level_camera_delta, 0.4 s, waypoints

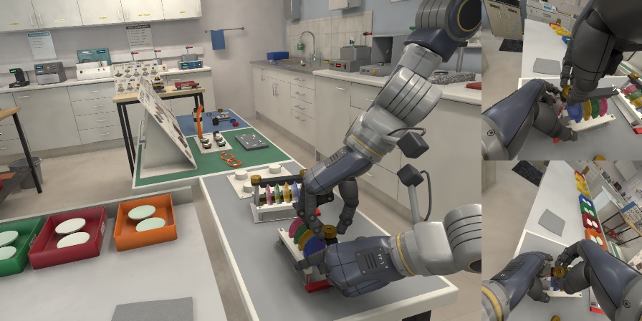R 120 310 475, 0 100 0, -100 0 7, 19, tips 13 26 125, 24 60 126, 5 61 125, -10 43 56, -22 42 51. L 122 378 479, -20 64 74, 97 0 26, 61, tips 15 4 125, 16 -99 126, 6 -44 63, -10 -42 56, -22 -42 51. Base. Camera 1274, -3 35 94, 100 8 0

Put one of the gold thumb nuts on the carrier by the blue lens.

R500502499500415500509t500497500i499506500m500505500r500500501l500500501 L500500500500500499485t501465500i501536501m500500500r500500500l501501501 B500500500
